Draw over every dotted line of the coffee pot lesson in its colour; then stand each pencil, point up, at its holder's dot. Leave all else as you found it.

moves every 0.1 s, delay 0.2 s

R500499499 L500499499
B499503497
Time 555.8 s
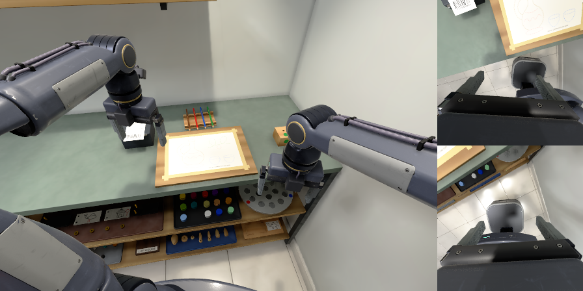C545 R543618322500600500598500479110e577536256 L449598353500600500598500480110e430537277

B498510487
B496519475
B495528462
B493537452
B492544443
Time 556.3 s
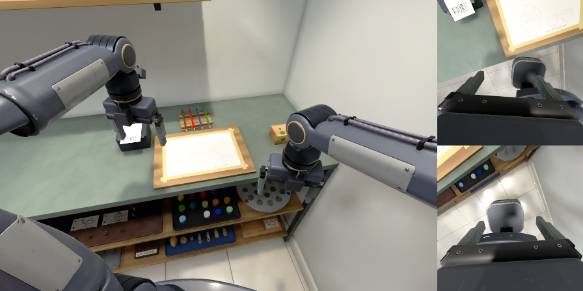C545 R543618322500600500598500479110e578536257 L449598353500600500598500480110e430537276

B492549436
B492554429
B491557425
B491558424
B491558424
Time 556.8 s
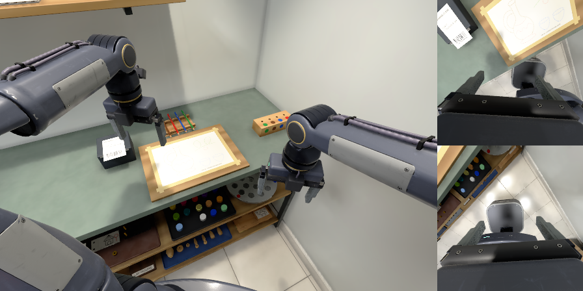C545 R543618322500600500598500479110e580536258 L449598353500600500598500480110e432537276

B491554429
B491550434
R502500499 B492546440
B494538451
B494531459
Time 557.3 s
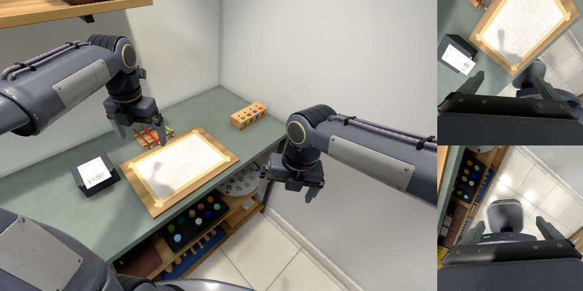C545 R544618322500600500598500479110e580536258 L449598353500600500598500480110e432537276

B496521472
B498511485
hold
hold
hold
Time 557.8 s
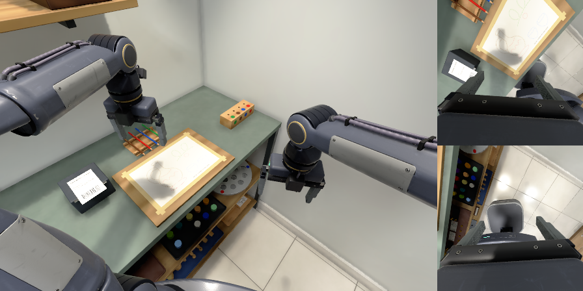C545 R544618322500600500598500479110e578536256 L449598353500600500598500480110e431537277

hold
R505499493 L498499501499496499460
R512500487 L497500504498492497460
R517500482 L494504508498487495460
R521499477 L490509514498483494500
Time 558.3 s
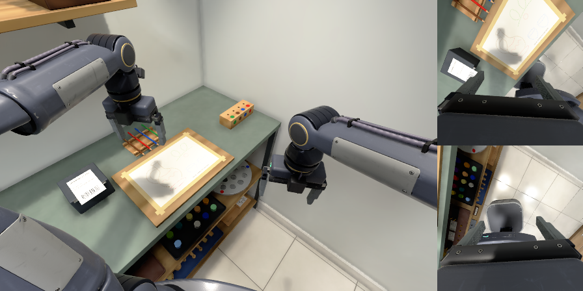C545 R545618320500600500598500479110e578536255 L448598354501600499599499483110e430537278

R524499473 L486516520497482494460
R526500471 L482522526497481493460
R527500471 L480526529498481493460
R528499470 L479527530499482493460
R528499470 L479528531500483494460
